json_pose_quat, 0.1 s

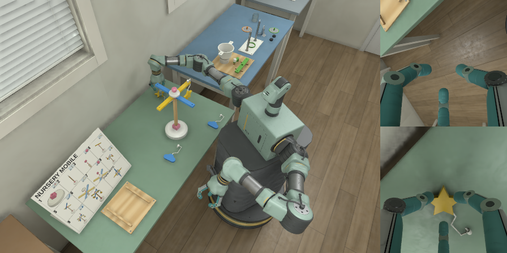R 354 -701 38, 0 1 -100, -78 63 0, 52, tips 0 -27 147, 23 14 146, -42 24 147. L 471 177 163, 42 -3 -91, -79 -50 -35, 46, tips 0 31 147, 27 -15 147, -27 -16 147. Base. Camera 758 559 1298, -28 -55 -79, -89 45 0
{"right": {"position": [0.354, -0.701, 0.038], "rotation": [0.001, -0.432, 0.902, 0.003], "gripper": 0.052, "thumb": [0.000, -0.027, 0.147], "index": [0.023, 0.014, 0.146], "middle": [-0.042, 0.024, 0.147]}, "left": {"position": [0.471, 0.177, 0.163], "rotation": [0.092, -0.845, 0.490, -0.194], "gripper": 0.046, "thumb": [0.000, 0.031, 0.147], "index": [0.027, -0.015, 0.147], "middle": [-0.027, -0.016, 0.147]}, "base": [0.000, 0.000, 0.000]}

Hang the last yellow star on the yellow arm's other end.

{"right": {"position": [0.354, -0.701, 0.020], "rotation": [-0.001, -0.428, 0.904, -0.001], "index": [0.023, 0.013, 0.147]}, "left": {"middle": [-0.027, -0.016, 0.146]}}
